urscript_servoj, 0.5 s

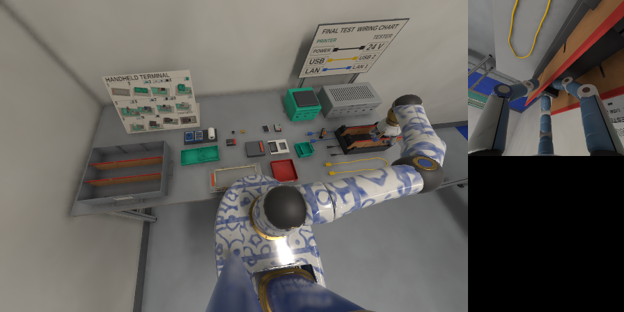R joints 91 79 73 63 -96 68 -23, 348 -633 123, 0 -43 -90, 100 -2 0, 27, tips 0 -21 147, 19 11 147, -20 11 147. Torso joints 582. Base. Head -7 63. Camera 3 143 786, 45 -6 -89, -13 -99 0
servoj([1.5851, 1.3802, 1.2724, 1.1077, -1.6704, 1.1935, -0.4036])
rq_move(206)
set_thumb([0.000, -0.021, 0.147])
set_index([0.019, 0.011, 0.147])
set_middle([-0.020, 0.011, 0.147])
set_torso([0.582])
set_base([0.000, 0.000, 0.0000])
set_head([-0.1271, 1.0988])

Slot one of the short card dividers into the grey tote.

servoj([1.5879, 1.4019, 1.2864, 1.1079, -1.6975, 1.1954, -0.4002])
rq_move(240)
set_thumb([0.000, -0.012, 0.147])
set_index([0.009, 0.005, 0.147])
set_middle([-0.010, 0.006, 0.147])
set_head([-0.1257, 1.0984])
